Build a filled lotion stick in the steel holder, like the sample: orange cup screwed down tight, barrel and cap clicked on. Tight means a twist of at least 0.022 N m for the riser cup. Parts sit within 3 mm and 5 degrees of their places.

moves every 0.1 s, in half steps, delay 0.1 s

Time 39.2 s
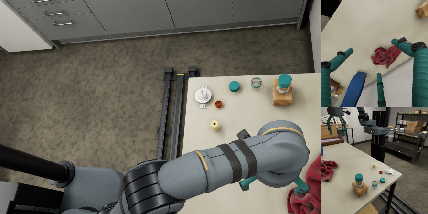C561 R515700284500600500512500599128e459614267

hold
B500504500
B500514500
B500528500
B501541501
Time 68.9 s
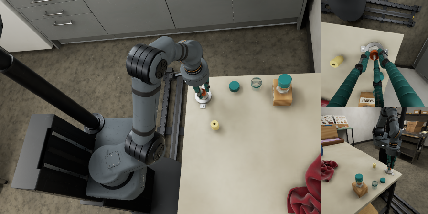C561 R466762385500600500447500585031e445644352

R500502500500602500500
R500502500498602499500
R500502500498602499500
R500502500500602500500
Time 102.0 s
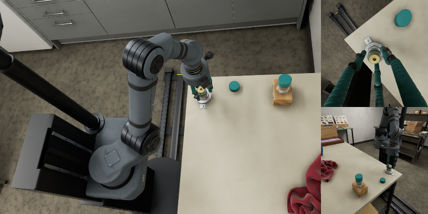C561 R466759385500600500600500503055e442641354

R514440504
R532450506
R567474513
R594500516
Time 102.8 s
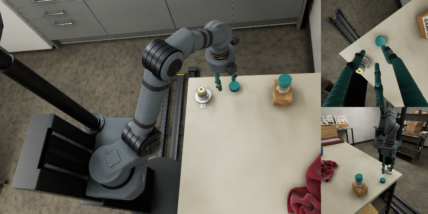C561 R493754390499600499600501503061e454649355

R541548507
R518538504
R505520502
R500506500
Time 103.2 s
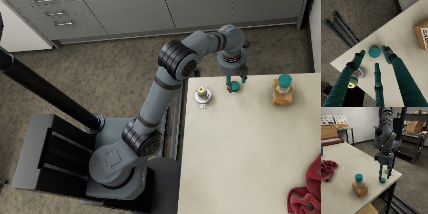C561 R500764391499600499600501503061e463658359

hold
R500500500
R500502500
R500512500
R498524499
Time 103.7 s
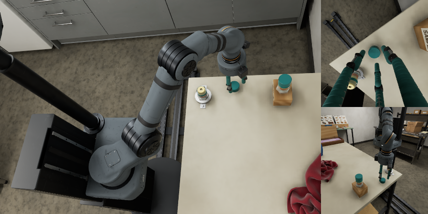C561 R500764391500600499600500503061e463658360

R498528499
R500526500
R500522500
R500514500
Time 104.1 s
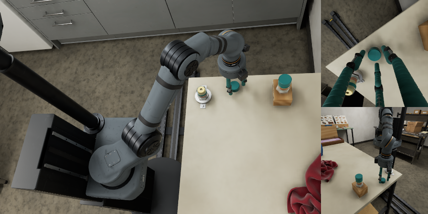C561 R500770391500600499600500503061e465661361

R501508498
hold
hold
R500498500501500498471
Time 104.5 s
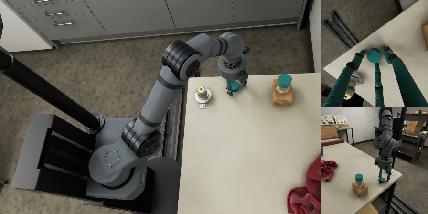C561 R500772391500600499600500503061e465661361

hold
R500500500500500500500
hold
R500500500
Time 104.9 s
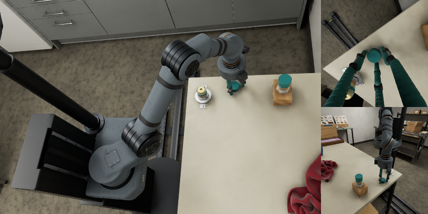C561 R500772391501600500600499503044e465661361

hold
hold
hold
hold
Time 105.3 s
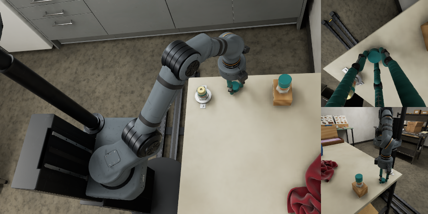C561 R500772391500600500600500503043e465661361

hold
R497478501497500503500
R492452499496500505500
R476434496496500505500
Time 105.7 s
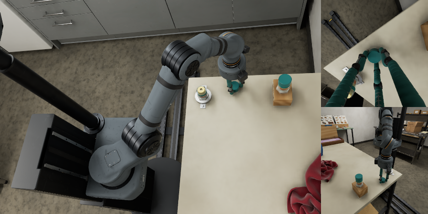C561 R500768391499600498600501503042e463659360

R457428494494500504500
R438434492493500506500
R425446490493500506500
R417460489493500506500
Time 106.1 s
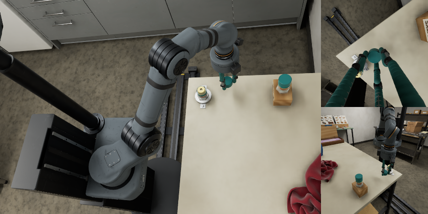C561 R491755390497600496600503503042e456651358

R414472487492500507500
R420486488492500507500
R432498491495500506500
R454510495496500505500
